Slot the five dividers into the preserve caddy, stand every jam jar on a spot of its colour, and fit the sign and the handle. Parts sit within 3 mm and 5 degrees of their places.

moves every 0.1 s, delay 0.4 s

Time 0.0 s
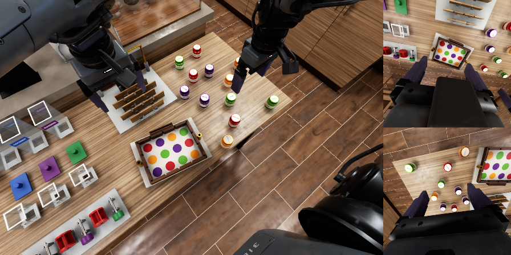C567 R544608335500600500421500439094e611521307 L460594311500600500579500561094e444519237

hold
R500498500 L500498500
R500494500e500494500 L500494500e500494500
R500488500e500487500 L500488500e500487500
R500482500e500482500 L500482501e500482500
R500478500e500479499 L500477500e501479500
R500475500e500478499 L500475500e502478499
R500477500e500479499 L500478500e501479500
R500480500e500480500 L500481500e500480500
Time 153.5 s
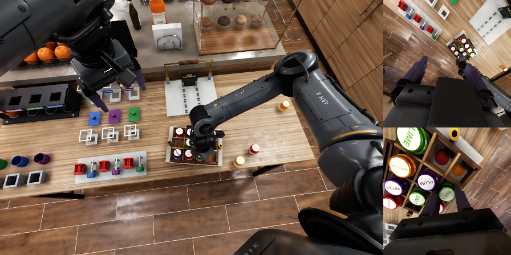C567 R509695301499600500566500425038e568591328 L456592310500600500579500561094e440517237

hold
R500500500500500500511
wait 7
R500491500
R501481500
R503477500
R506477499
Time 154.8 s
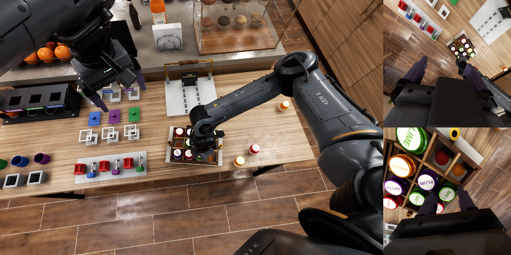C566 R512695305500600500565500424049e572591331 L460592314500600500580500560094e443518241

R515481497
R524487497
R534495495
R542500494
R547504493
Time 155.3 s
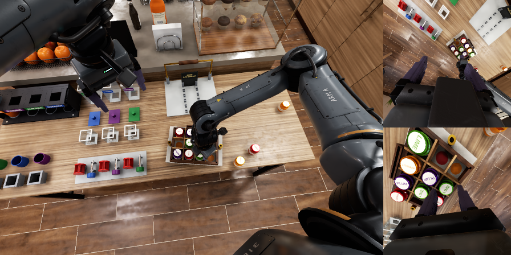C566 R514686304499600500565500424049e575587332 L460592314500600500580500560094e443518241

R549507493
R548509493e547491483
R546510493e544491480
R539512495
R530515496
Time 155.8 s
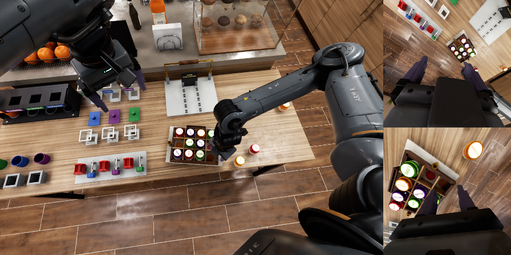C566 R534683301500600500565500424049e595584329 L460592314500600500580500560094e443518241

R517514498
R506512499
R501508500
hold
hold
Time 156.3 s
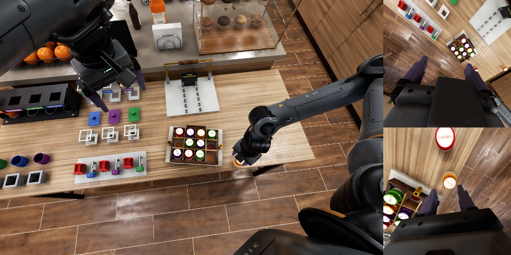C566 R556690298500600500565500424049e617581318 L460592314500600500580500560094e443518241

hold
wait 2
R500506500
R500513500
R500514500
R500511500
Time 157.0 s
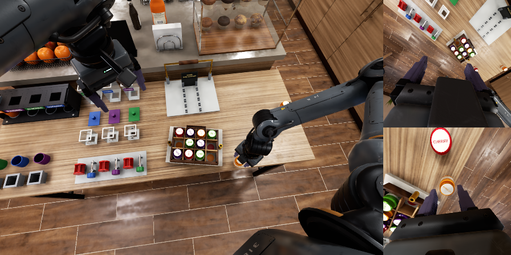C566 R558693298500600500565500424049e618581318 L460592314500600500580500560094e443518241

R500507500
hold
hold
hold
R500500500500500500460
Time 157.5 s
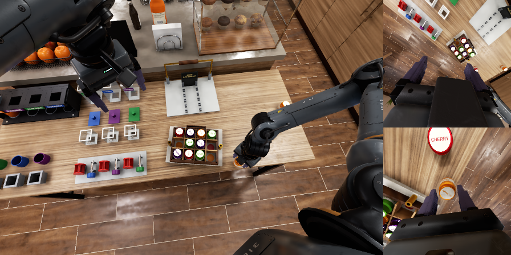C566 R558699298500600500565500424049e616584318 L460592314500600500580500560094e443518241

R500500500500500500460
R500500500500500500460
hold
hold
R500500500500500500460
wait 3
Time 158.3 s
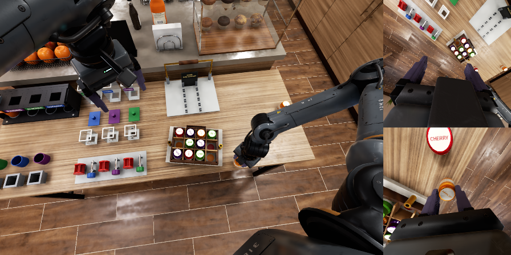C566 R558699298500600500565500424038e616584319 L460592314500600500580500560094e443518241

hold
R500489500
R500478500
R499472501
R495471501
R488475502
R479480504
R468485505e467501520
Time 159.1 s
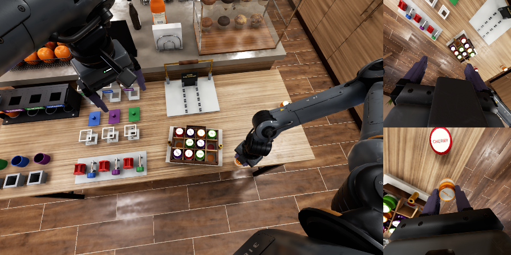C566 R558693298500600500565500424037e618582318 L460592314500600500580500560094e443518241

R460489506
R455493508
R454497507
R461502506
R471506505
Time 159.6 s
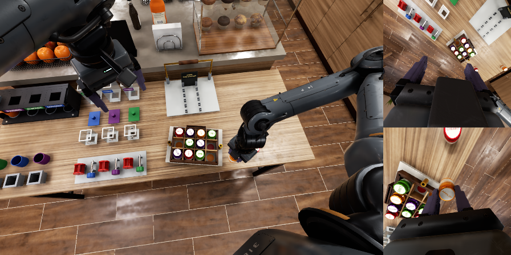C566 R547681300500600500565500424037e612580322 L460592314500600500580500560094e443518241

R484509503
R493511501
R499507500
R500502500
hold
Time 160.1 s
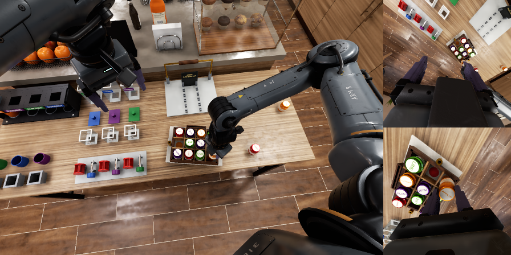C566 R526682303500600500565500424037e589583331 L460592314500600500580500560094e443518241

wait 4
R500503500
R500508500
R500515500
R500521500
R500521500e494508498
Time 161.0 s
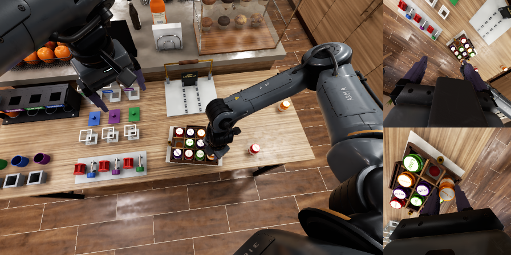C566 R525684303500600500565500424037e587585331 L460592314500600500580500560094e443518241

R500517500
R500509500
hold
hold
R500500500
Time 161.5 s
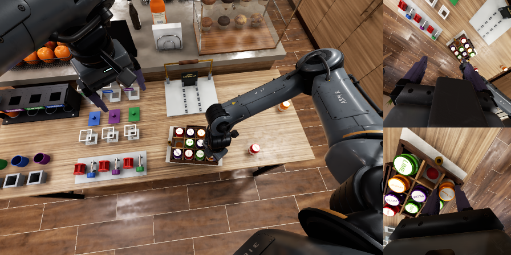C566 R525693303500600500565500424037e585589330 L460592314500600500580500560094e443518241

hold
hold
hold
R500500500500500500511
hold
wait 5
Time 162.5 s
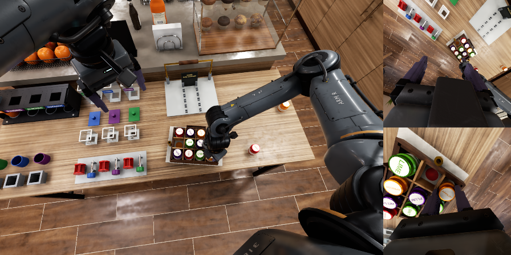C567 R521695300500600500566500425039e581589327 L456592310500600500579500561094e440518237

hold
R500490500
R502481500
R507477502
R514478502
R525483504
R535490506
R545496508
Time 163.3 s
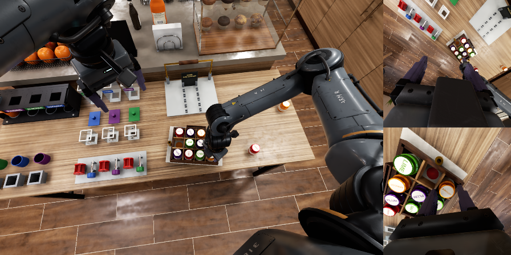C567 R521692300500600500566500425048e582587328 L456592310500600500579500561094e440517237

R551500510
R554503510
R553504509
R552505509
R549507509
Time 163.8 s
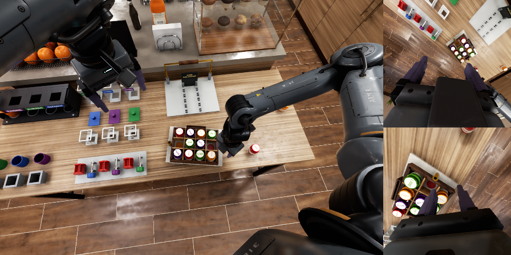C567 R535683303500600500566500425048e601581323 L456592310500600500579500561094e440518237

R539511507
R527515505
R514517503
R504515501
R499508500
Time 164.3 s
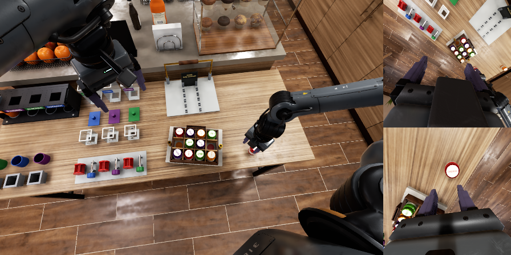C567 R567685309500600500566500425048e627572306 L456592310500600500579500561094e440518237

R499502500
hold
hold
hold
R500507500
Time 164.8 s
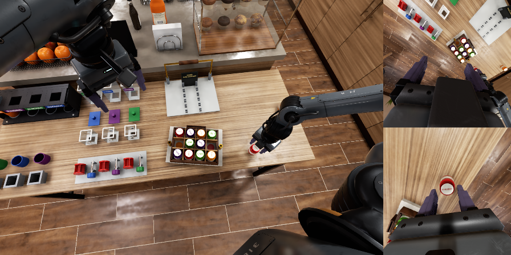C567 R574692310500600500566500425048e629572304 L456592310500600500579500561094e440518237

R501513500
R500514500
R500511501
R500506501
hold
hold
